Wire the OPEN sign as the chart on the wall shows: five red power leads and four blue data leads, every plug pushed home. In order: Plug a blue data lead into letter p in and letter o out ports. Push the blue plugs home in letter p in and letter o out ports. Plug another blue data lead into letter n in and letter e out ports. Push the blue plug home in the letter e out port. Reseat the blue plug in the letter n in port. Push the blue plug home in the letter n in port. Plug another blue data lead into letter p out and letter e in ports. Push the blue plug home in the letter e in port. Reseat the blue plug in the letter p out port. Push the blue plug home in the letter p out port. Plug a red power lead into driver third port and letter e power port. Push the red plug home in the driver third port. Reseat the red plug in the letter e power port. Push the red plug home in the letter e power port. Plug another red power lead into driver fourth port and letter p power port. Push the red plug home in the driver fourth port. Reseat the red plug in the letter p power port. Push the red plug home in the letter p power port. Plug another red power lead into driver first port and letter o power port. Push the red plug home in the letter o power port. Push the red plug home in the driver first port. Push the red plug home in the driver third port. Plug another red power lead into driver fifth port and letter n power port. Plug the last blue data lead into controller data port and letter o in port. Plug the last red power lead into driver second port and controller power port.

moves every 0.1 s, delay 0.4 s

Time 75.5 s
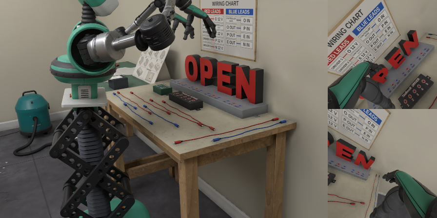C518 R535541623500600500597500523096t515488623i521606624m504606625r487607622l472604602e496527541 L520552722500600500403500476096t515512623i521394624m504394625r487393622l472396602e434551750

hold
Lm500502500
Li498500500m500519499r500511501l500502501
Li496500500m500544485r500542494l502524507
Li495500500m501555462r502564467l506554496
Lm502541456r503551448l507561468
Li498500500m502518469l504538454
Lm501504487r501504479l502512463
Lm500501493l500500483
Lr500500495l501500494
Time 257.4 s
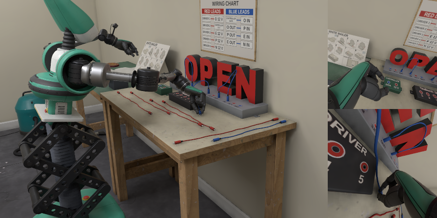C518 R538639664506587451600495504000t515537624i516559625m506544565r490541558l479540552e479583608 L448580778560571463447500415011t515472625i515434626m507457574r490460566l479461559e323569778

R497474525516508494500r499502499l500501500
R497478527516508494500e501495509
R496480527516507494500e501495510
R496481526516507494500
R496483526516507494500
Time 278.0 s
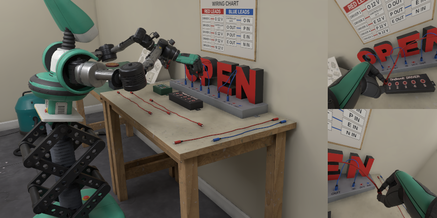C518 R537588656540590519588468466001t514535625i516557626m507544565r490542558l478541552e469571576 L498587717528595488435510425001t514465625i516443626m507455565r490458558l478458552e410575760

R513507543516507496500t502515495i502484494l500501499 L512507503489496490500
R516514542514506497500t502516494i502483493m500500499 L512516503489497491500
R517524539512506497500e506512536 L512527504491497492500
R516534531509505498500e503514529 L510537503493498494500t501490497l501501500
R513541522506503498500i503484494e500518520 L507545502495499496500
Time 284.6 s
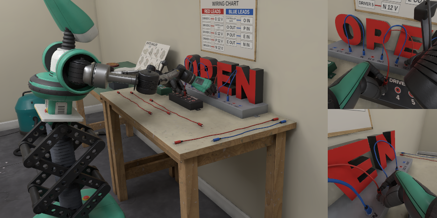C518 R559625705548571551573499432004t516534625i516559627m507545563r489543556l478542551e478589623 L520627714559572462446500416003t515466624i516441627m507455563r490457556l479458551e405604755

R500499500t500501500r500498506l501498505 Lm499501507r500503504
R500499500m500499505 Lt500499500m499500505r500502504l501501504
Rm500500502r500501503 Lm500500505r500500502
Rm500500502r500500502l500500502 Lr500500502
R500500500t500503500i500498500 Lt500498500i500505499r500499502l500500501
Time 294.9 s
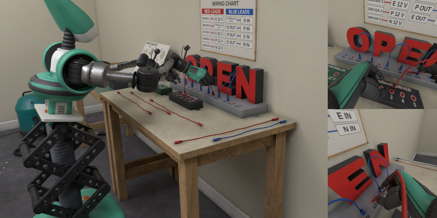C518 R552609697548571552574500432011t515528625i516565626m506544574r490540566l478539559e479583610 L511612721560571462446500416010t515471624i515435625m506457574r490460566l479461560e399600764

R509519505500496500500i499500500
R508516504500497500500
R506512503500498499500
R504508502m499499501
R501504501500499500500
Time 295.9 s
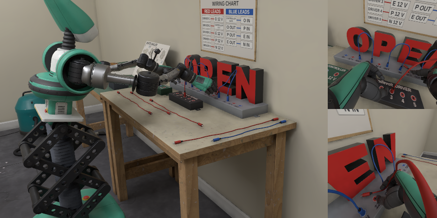C518 R558622700543571555579500438008t515530625i515563626m506543575r490540566l478539559e479588613 L511613721560571462446500416010t515471624i515435625m506457574r490460566l479461560e399600764

Rt500506500i501494500
Rt500506500i501494500
Rt500506500i501493500m500501500
Rt500506500i501494500
Rt500506500i501494500
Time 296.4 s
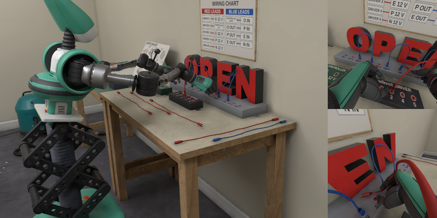C518 R558622700543571556579500439006t515532625i515562626m506543574r490540566l478539559e479588613 L511613721560571462446500416010t515471624i515435625m506457574r490460566l479461560e399600764

Rt500506500i501493499
Rt500506499i501493498
Rt500507499
Rt500506497
R499499499t501509496i501490497m500500498r500500498l501500498
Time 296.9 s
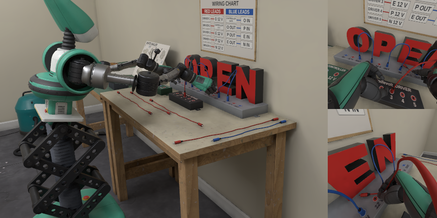C518 R558622700543571556579500439000t515540625i517554626m506544574r490540566l478539559e479588613 L511613721560571462446500416010t515471624i515435625m506457574r490460566l479461560e399600764

R495496496500501500500t502514495i502486495m500500497r500500497
R491493491500502500500t502513495m500500497l501500497e501495490
R487491485500503500500i502487495m500500497r500500497
R485489481500504500500t502515495m500500497r500500497l501500498
R486490479500505500500m500500497l500500498
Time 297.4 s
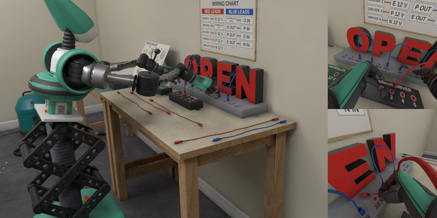C518 R558622700543571556579500438000t514542625i517551625m506544573r490540565l479539558e479588613 L511613721560571462446500416010t515471624i515435625m506457574r490460566l479461560e399600764

R487491477500505500500m501500497r500500497l500500498
R489493475500506500500t503515495m501500497l500500498
R491495473500506500500m500500497r500501497l500501498
R494497473500506500500m500500497l500501498e496495479
R495499473500506500500r500501498
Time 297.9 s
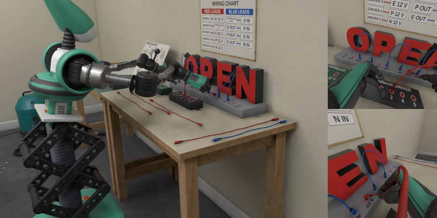C518 R551617691547571552574500433000t513541625i517550625m506544568r490540561l479539555e478586605 L511612721560571462446500416010t515471624i515435625m506457574r490460566l479461560e399600764

R496500473500506500500m500501498r500501499l500501499
R497502472500506501500r500501499l500501499
R498503472500506501500r500501499l500501499
R499505473499506500500r500501499
R500506473499506500500r499501499
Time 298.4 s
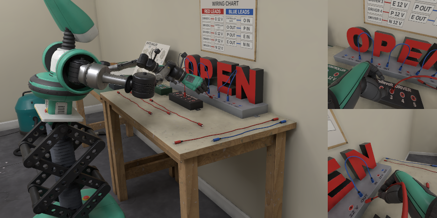C518 R547615676553570547566500425000t513541625i517550625m507544564r490541557l478540552e476585594 L511612721560571462446500416010t515471624i515435625m506457574r490460566l479461560e399600764

R500507473500506500500r499501499
R500508474500506500500
R501509474500506500500r500501500e494497487
R501511475500506500500e494496487
R502511475500506500500
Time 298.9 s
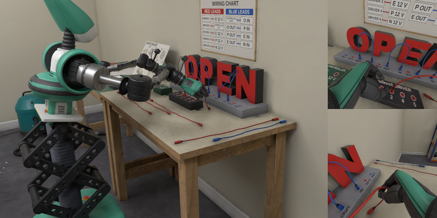C518 R546618661558571541557500418000t513541625i517550625m506545563r490542556l478542551e473585585 L511613721560571462446500416010t515471624i515435625m506457574r490460566l479461560e399600764

R502512475500506500500
R502512475500506500500
R503513476500506500500
R503513477500506500500
R502511481499505500500
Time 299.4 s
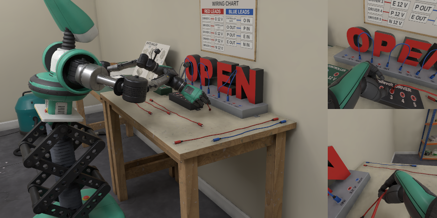C518 R547623646562571534548500412000t513541625i517550625m506545563r490543556l478542551e469584577 L511613721560571462446500416010t515471624i515435625m506457574r490460566l479461560e399600764

R502508487499503500500
R501505492500502500500
R500502495
hold
hold
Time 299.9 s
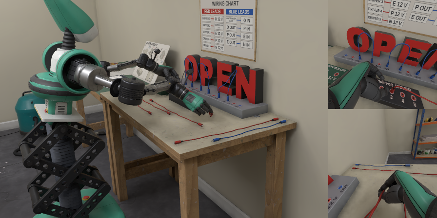C518 R548630635565571527539500408000t513541625i517550625m506545563r490543556l478542551e466585573 L511613721560571462446500416010t515471624i515435625m506457574r490460566l479461560e399600764

R500500500
hold
R500498499
R502492497
R504485494
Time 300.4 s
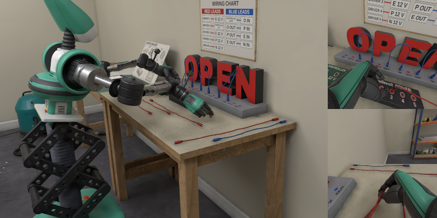C518 R548631633566571527538500407000t513541625i517550625m506545563r490543556l478542551e465585572 L511613721560571462446500416010t515471624i515435625m506457574r490460566l479461560e399600764

R507477491
R510471488
R511469487
R510471487
R509477488
R508484491500501500500
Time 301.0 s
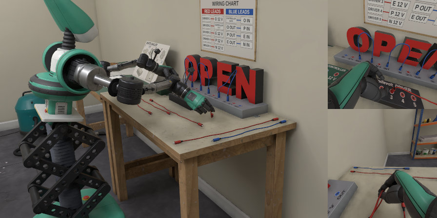C518 R550625631566571527538500407000t513541625i517550625m506545563r490543556l478542551e465583571 L511613721560571462446500416010t515471624i515435625m506457574r490460566l479461560e399600764

R505492493
R503500495
R500508497e500499500
R498514501e501499501
R496517505
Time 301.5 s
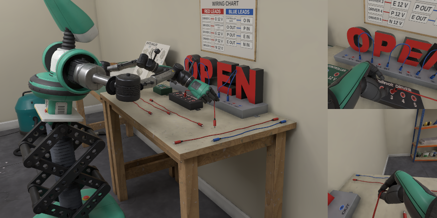C518 R555612626565571527538500408000t513540625i517549625m506545563r490543556l478542551e464580569 L511613721560571462446500416010t515471624i515435625m506457574r490460566l479461560e399600764

R494520510
R492522514
R491522517
R489522520
R489521521
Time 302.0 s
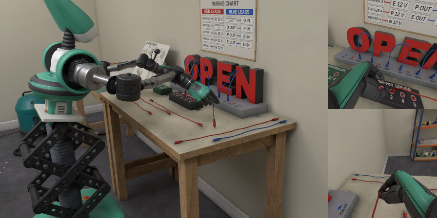C518 R555617626566571526537500407000t513540625i517549625m506545563r490543556l478542551e464580569 L511613721560571462446500416010t515471624i515435625m506457574r490460566l479461560e399600764

R488520521
R489518520
R490515518
R492512515
R494509510
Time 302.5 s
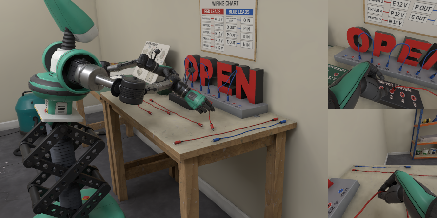C518 R550629636566571526537500407000t513541625i517550625m506545563r490543556l478542551e467585575 L511613721560571462446500416010t515471624i515435625m506457574r490460566l479461560e399600764

R496506506
hold
hold
hold
hold
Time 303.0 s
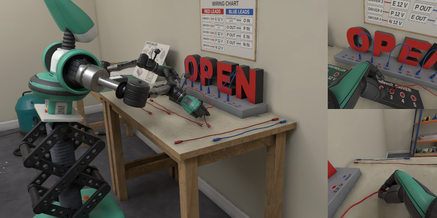C518 R545637645566571526537500407000t513541625i517550625m506545563r490543556l478542551e470590581 L511613721560571462446500416010t515471624i515435625m506457574r490460566l479461560e399600764

hold
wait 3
R500501500t503514495i502488495
R500502500t503507497i501495498m500499503r500499502l500499501
R498503501t502495499i499508500m500498507r500497506l501498505e501497500
R496502502t502487500i498517501m500499507r500496507l500499506
